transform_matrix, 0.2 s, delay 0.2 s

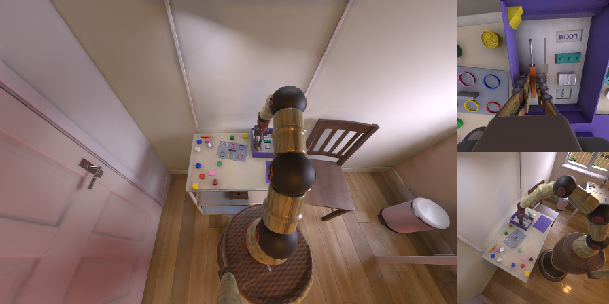R 592 -301 53, 0 0 -100, -42 -91 0, 12. Base. Camera 45 160 951, 52 -22 -83, -38 -92 0
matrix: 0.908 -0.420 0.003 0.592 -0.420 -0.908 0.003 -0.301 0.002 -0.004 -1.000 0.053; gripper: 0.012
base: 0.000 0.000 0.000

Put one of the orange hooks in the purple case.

matrix: 0.908 -0.420 0.011 0.591 -0.420 -0.906 0.047 -0.301 -0.010 -0.047 -0.999 0.046; gripper: 0.008
